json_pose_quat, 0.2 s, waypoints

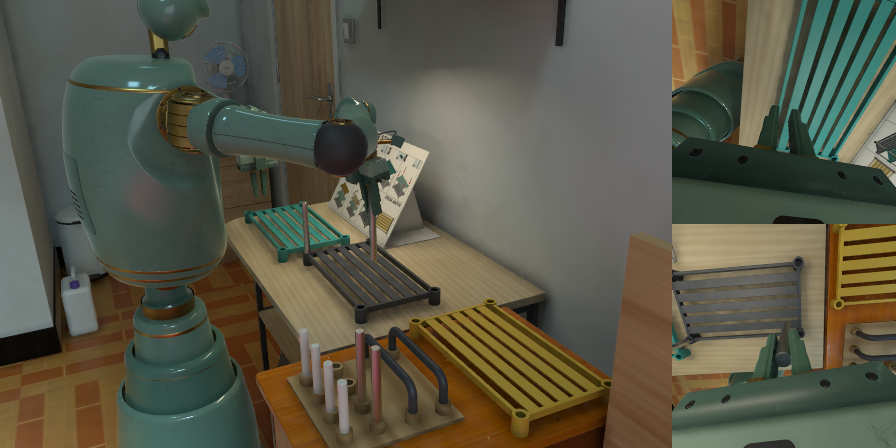R 423 -268 249, 18 0 -98, 7 -100 1, 15. L 356 280 154, 1 -1 -100, 100 -8 1, 14. Base. Camera -236 -1413 714, 41 84 -35, 89 -46 -5
{"right": {"position": [0.423, -0.268, 0.249], "rotation": [0.003, 0.995, 0.035, 0.093], "gripper": 0.015}, "left": {"position": [0.356, 0.280, 0.154], "rotation": [0.004, 0.735, 0.678, 0.001], "gripper": 0.014}, "base": [0.000, 0.000, 0.000]}

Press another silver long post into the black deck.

{"right": {"position": [0.474, -0.179, 0.234], "rotation": [0.001, 0.993, 0.063, 0.095], "gripper": 0.000}, "left": {"rotation": [0.005, 0.735, 0.678, 0.001]}, "base": [0.000, 0.000, 0.001]}
